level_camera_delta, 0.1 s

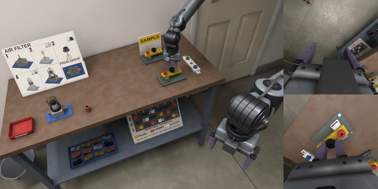R 100 806 949, 0 100 0, -98 0 19, 29. L 203 600 295, 0 100 0, -77 0 64, 94. Base. Camera 882, -7 73 68, 100 10 0

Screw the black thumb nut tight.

R500500501500499500515 L500500500 B500500500
